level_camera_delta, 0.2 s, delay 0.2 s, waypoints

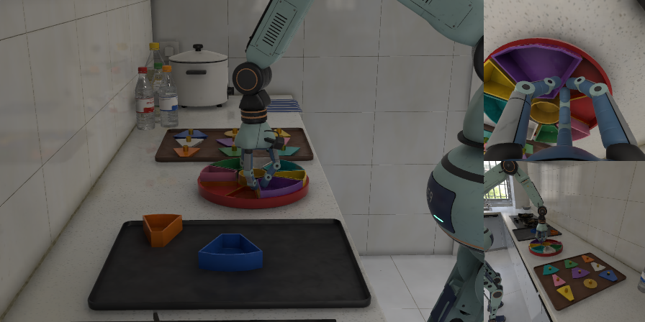R 31 467 1295, 4 100 0, -100 4 -9, 9, tips 0 -15 146, 9 6 146, -9 6 146. Base. Camera 514, 0 30 95, 100 1 0

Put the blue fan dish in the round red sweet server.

R492469401500485501517t500493500i509504500m492504501 B500500500
